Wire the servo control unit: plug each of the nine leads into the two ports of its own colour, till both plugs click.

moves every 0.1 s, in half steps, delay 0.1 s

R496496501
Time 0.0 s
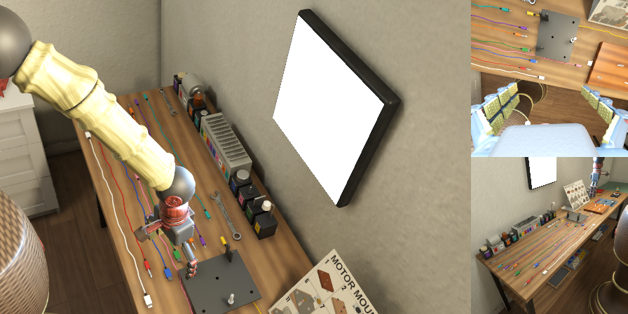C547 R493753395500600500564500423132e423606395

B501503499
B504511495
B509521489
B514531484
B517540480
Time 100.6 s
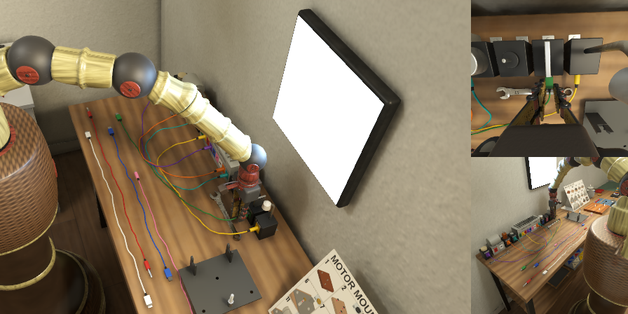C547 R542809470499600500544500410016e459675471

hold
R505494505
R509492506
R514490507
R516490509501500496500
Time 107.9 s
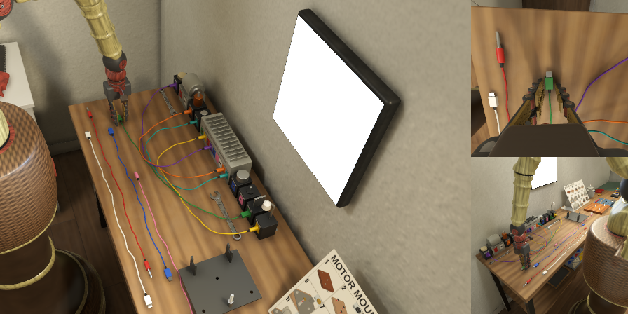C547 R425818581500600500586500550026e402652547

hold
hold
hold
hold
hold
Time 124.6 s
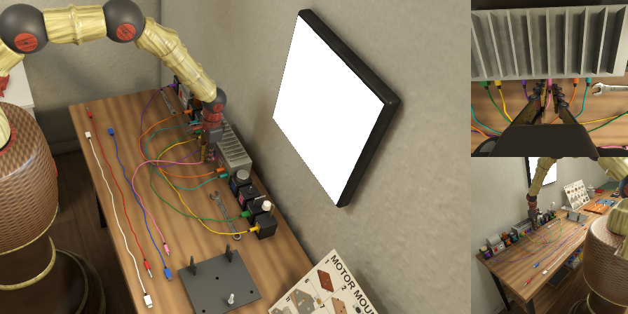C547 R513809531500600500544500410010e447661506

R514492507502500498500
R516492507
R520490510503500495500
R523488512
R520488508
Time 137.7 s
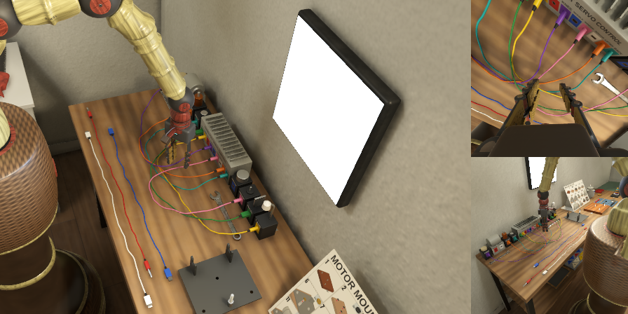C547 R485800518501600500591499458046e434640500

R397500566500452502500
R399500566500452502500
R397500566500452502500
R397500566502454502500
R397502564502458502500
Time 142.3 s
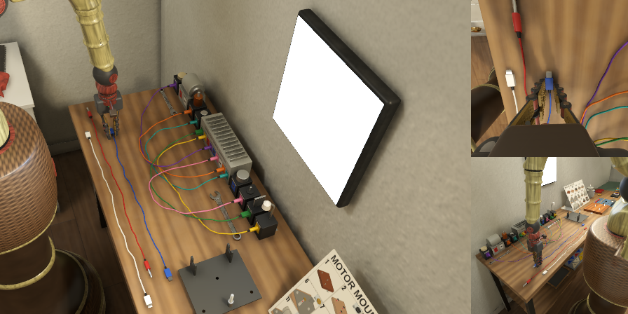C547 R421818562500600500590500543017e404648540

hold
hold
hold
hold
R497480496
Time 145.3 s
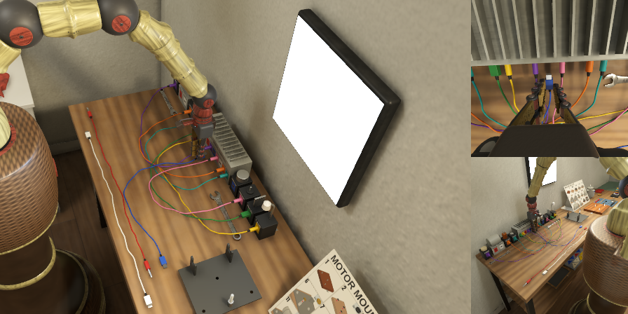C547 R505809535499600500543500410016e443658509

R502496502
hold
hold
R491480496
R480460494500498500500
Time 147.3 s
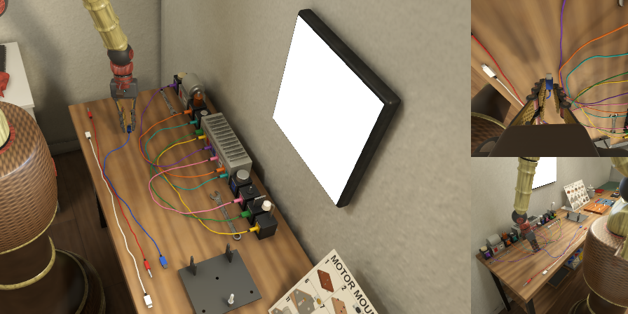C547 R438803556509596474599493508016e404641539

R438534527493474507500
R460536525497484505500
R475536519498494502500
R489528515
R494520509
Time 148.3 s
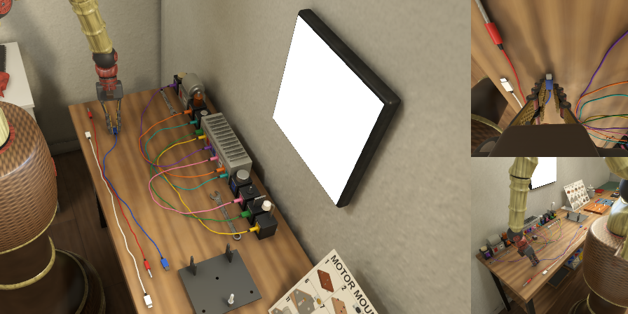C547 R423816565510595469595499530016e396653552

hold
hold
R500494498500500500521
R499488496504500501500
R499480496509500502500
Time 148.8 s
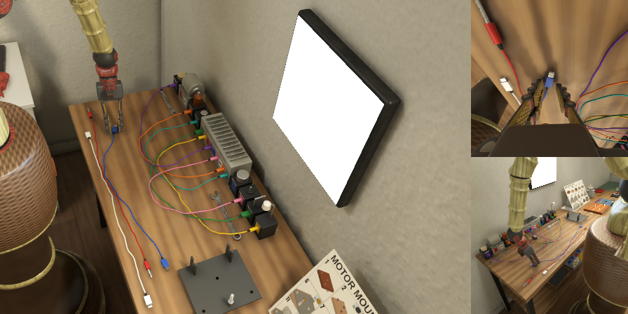C547 R423815565510595469595499530032e396653552

R501472494517500505500
R500470492524500509500
R502470489529500510500
R502472489529500510500
R500478492524498509500
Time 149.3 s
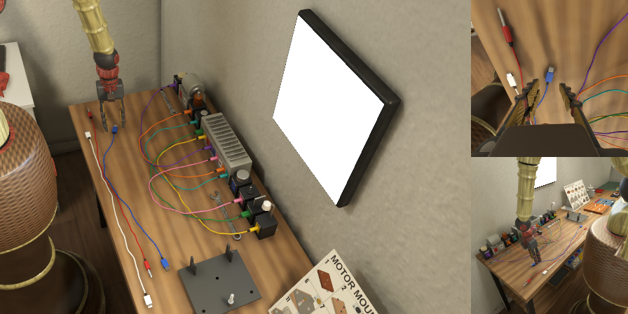C547 R423809564504599489595500530046e400642543

R501486496518498507500
R501492496509500502500
R500496498
hold
hold
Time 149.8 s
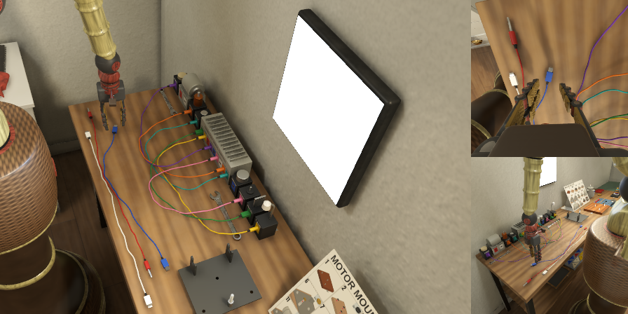C547 R424807563500600500595500530046e403638537

hold
R499506496500506500480
R497514496500514500500
R496516499500518500500
R496514501500522500500
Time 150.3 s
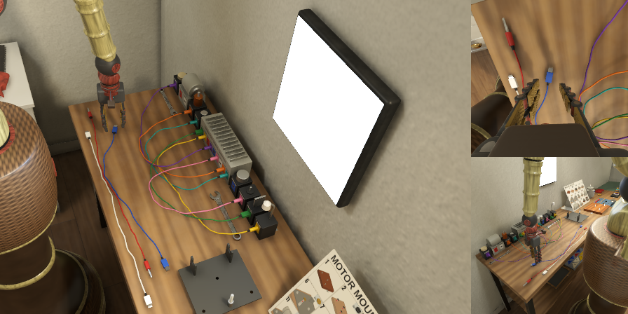C547 R423809563500600500597500524044e404639538

R496514501502522500500
R496512499502520500500
R495510497500516500500
R498510498500512500500
R498516500500508500500
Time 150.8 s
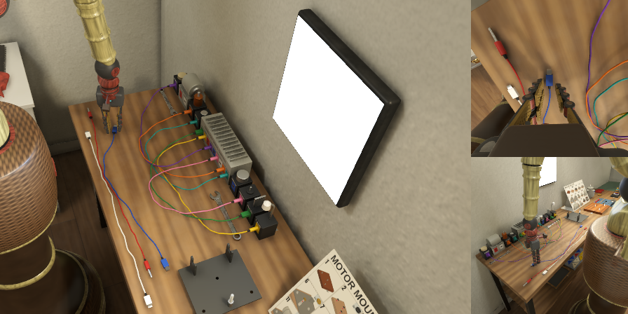C547 R422813564500600500600500506026e404643540

R500520500
R500518498
R499512496
R499504496
hold
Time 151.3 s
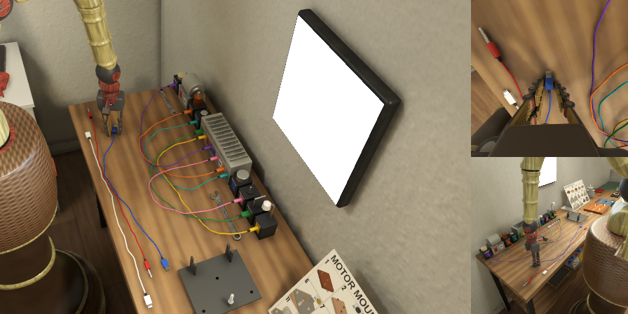C547 R422818564500600500600500503026e406647542

R499502496500500500490
R499502496500500500490
R499502496500500500490
hold
hold
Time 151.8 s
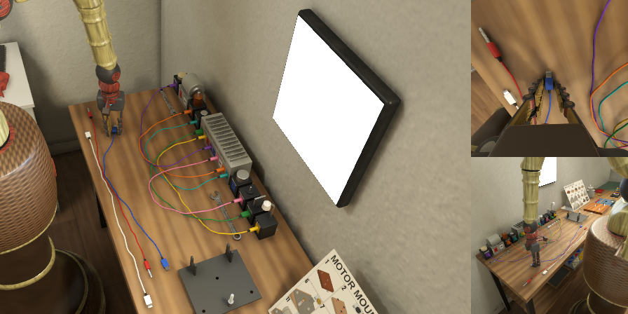C547 R423818564500600500600500503026e406648542

R497502496500500500476
hold
hold
hold
hold
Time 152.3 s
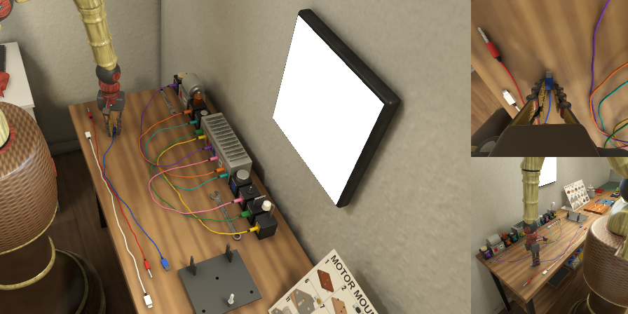C547 R423818564500600500600500503016e406648542

hold
hold
R497480496
R501456496500502500500
R520430488500512500500
R544418475500526500500
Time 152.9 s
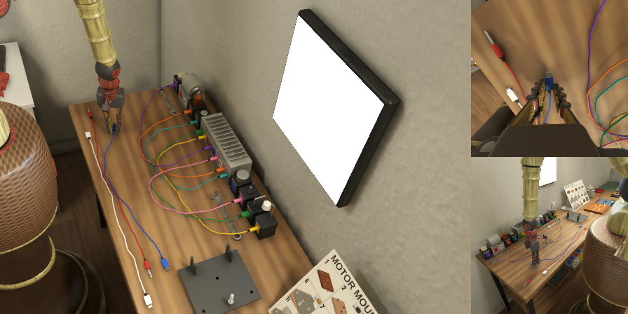C547 R423812564500600500600500501016e405644541

R576432464500536500500
R601456455500542500500
R612474448498546500500
R614480450498550500500
R612486450500552498500
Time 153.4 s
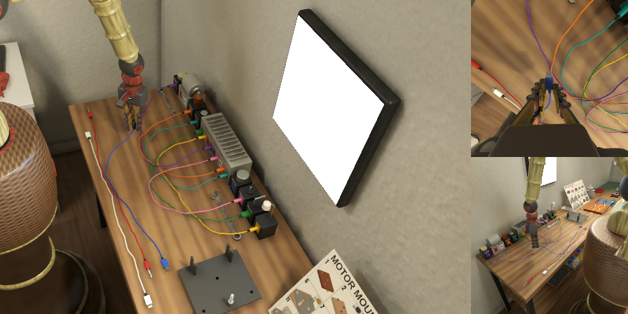C547 R447799553499600500594501465016e414634526

R613488452499552496500
R613492454500552498500
R615496456500552498500
R616500458498548498500
R614504460500544498500
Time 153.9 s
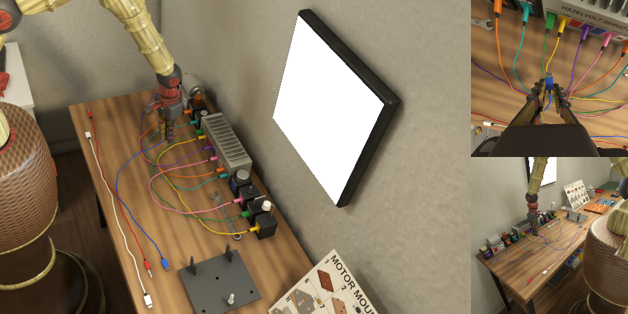C547 R476798542499600501569501428016e428638514

R601514465500536498500
R584526472500528498500
R558538484500516498500
R536544495500508498500
R521536502
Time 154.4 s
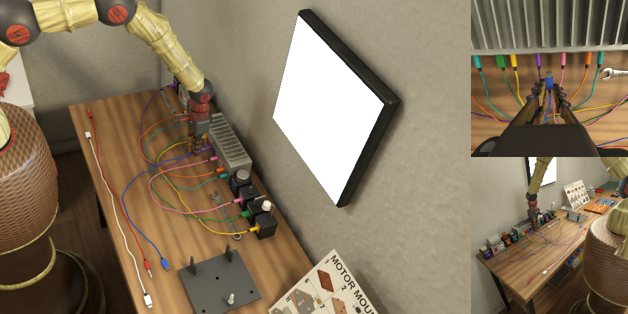C547 R502805534499600500544501410016e441651508

R515520505
R509506504
R505500503
hold
R500498498
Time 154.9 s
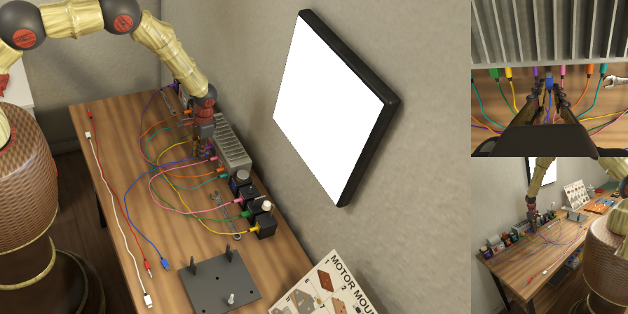C547 R506810535500600500543500410016e444658509

hold
hold
R507496503
R515496505
R517496505
R513496505
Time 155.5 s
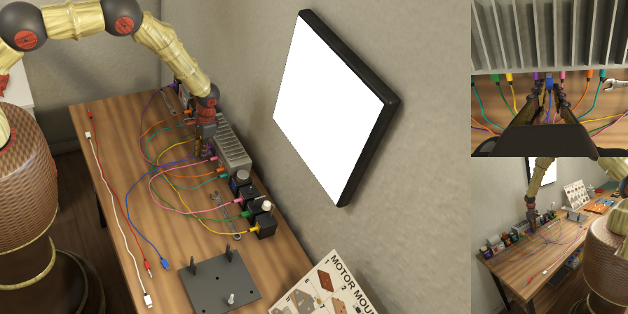C547 R508810536500600500543500410016e445659510

R511496506
R511496504
R511496504
R513494505502500498500
R518492507
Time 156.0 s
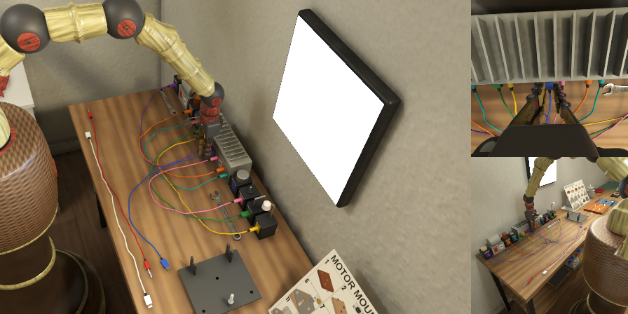C547 R511810537499600500543500410016e446661510

R522490508
R522490510503500495500
R527488511503500493500
R527488511
hold
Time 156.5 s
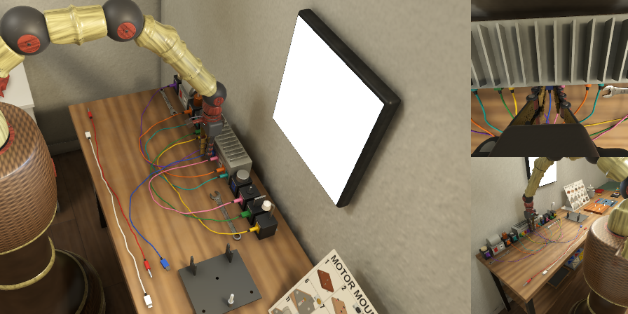C547 R513810538499600499543500410016e447664511

hold
R509492502503500495510
R500496498502500498503
R497496496
hold
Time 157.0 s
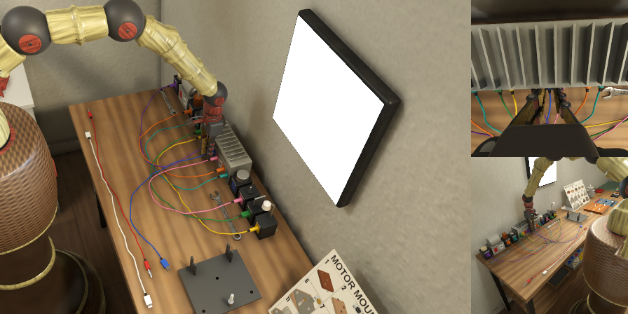C547 R513810538499600500543500410017e447664511

hold
hold
hold
hold
hold
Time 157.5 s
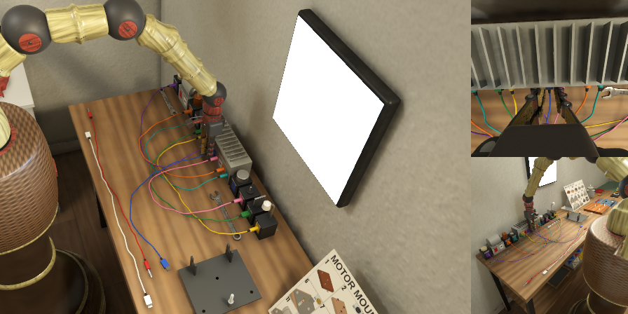C547 R513809538500600500543500410019e447662510

R495480497
R489460488500500500527
R481446459500508500500
R472448426500516500500
R469466398500526500500
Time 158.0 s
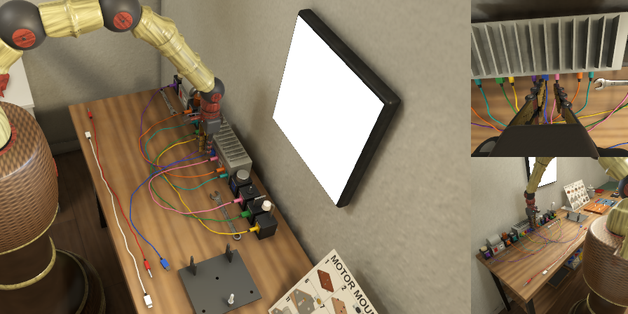C547 R510802532500600500540500408019e444655508

R470488384500536500500
R471502379500542502500
R473502379500546502500
R471500379498550500500
R469500380498552500500
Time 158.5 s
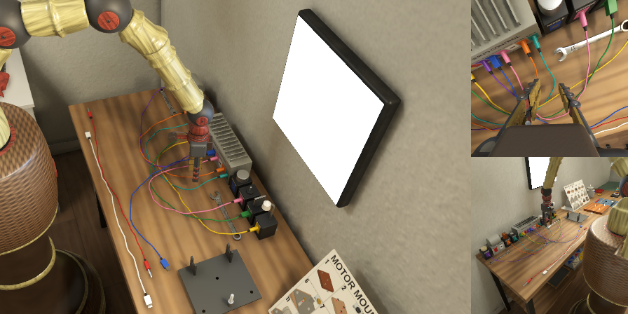C547 R502800501500600501503501400045e443644490

R469500380498552500500
R469502380498552500500
R469502380498552500500
R469500382498552500500
R469500382498548500500
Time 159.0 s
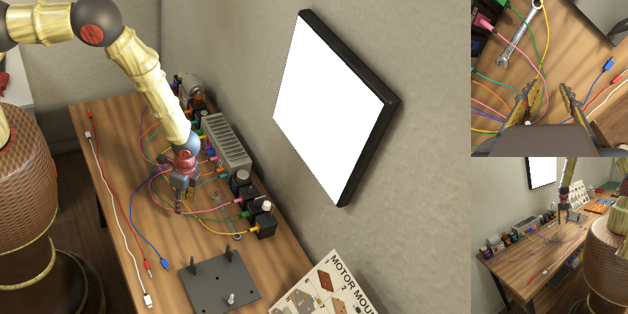C547 R494801468500600501455501411046e441641471

R469500382498546500500
R473504387498540500500
R475506397498534500500
R476512415498526500500
R482516434498518500500
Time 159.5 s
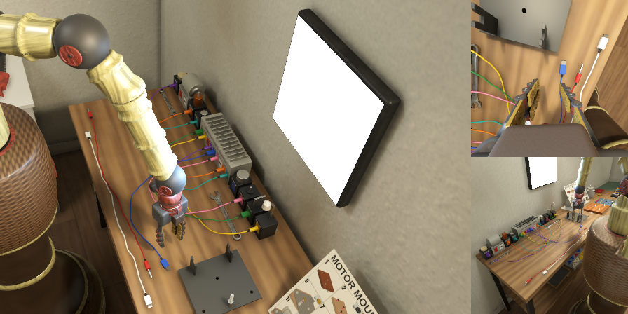C547 R487803437500600501424501435046e438641450

R487516456
R492512471
R495506487
hold
R498498502
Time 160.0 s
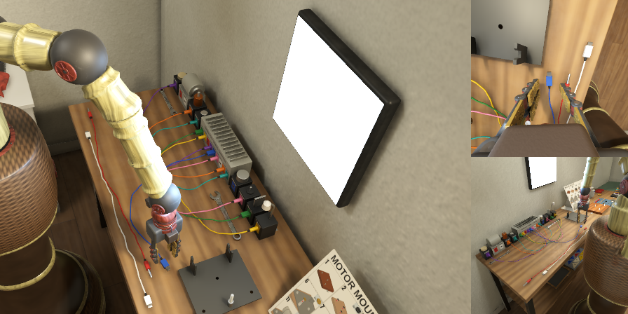C547 R485807428500600500421500439046e438644443

R496498503
hold
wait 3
R496496503
hold
R496496503
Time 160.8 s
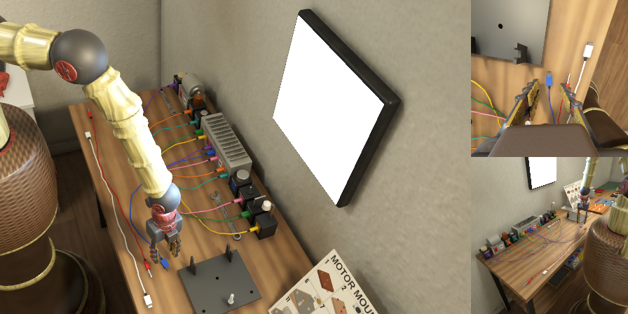C547 R485807428500600500421500439046e438644443

hold
hold
hold
R493518506500504500480
R490540510500506500500
R492548510
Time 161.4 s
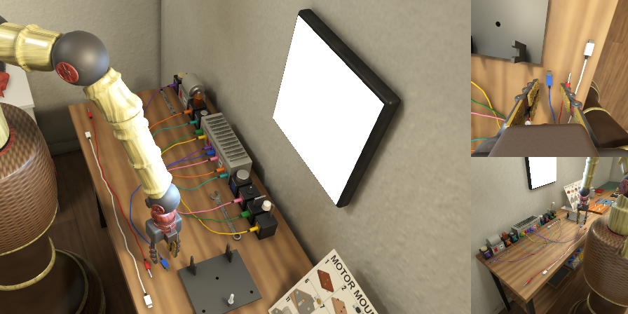C547 R484810429500600500420500440046e439645443

R499538504500502498500
R498524502
R496512501
R496502501
R496502501
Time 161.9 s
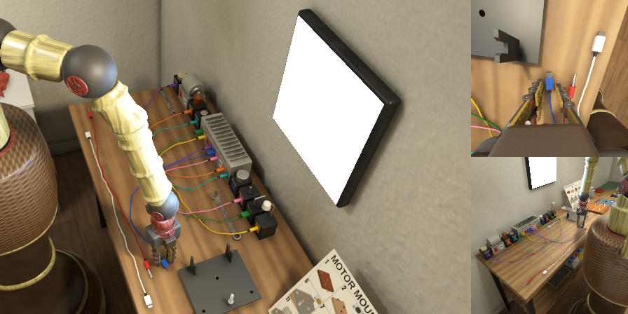C547 R484818430500600500419500441026e442653443

R496502501500500500474
hold
hold
hold
hold
hold
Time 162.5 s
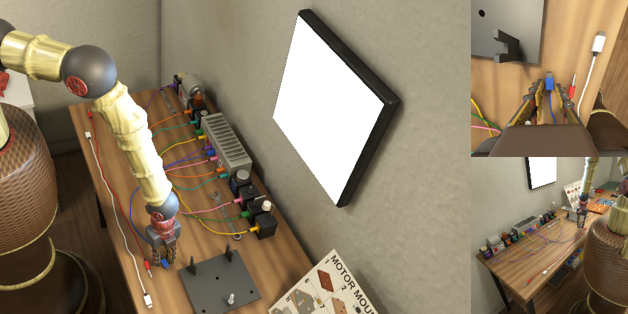C547 R484818430500600500419500441023e442653443

hold
hold
hold
hold
hold
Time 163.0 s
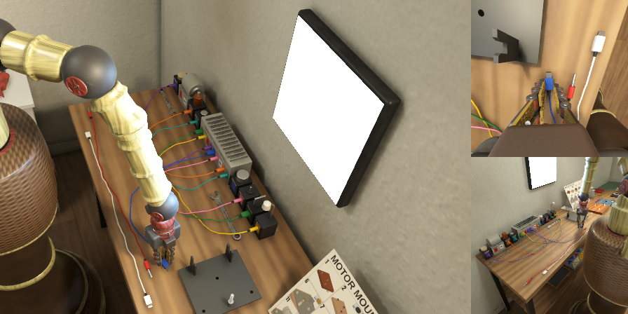C547 R483818430500600500419500441016e442653443

hold
R496480503
R499454506500496500500
R511426524500480500500
R520414549500462500500
R537428578500448500500
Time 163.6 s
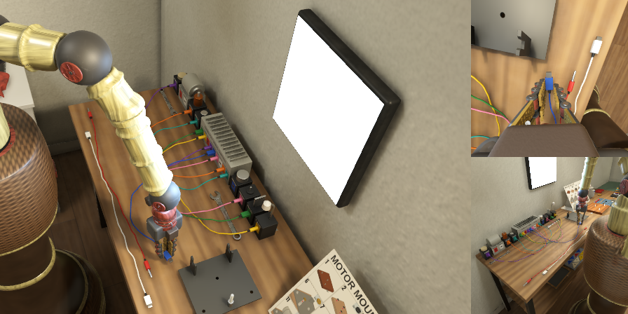C547 R485807433501600500426500433016e440646445

R547454600500440502500
R556474611500434502500
R560482612502430500500
R560488610502428500500
R560492610502428500500
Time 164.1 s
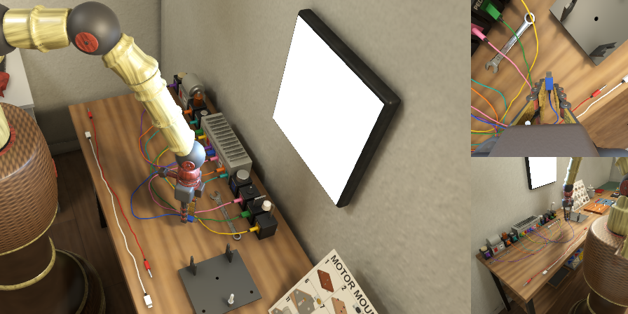C547 R498798458500600499470499405016e441641463

R562496610502430500500
R561502606502436498500
R557512597502446498500
R549524580502458498500
R536538554502474498500
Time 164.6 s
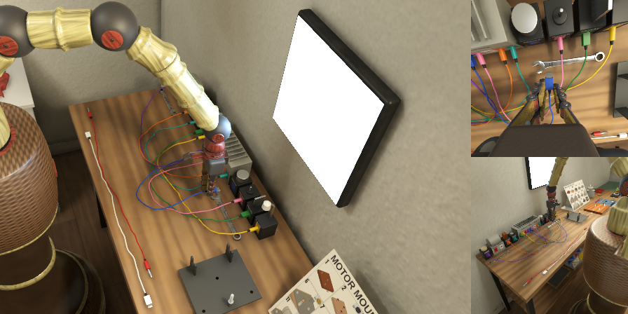C547 R515799487499600499531500405016e448649480

R525546532502488498500
R517536515
R514520507
R509506506
R505500505500500500500
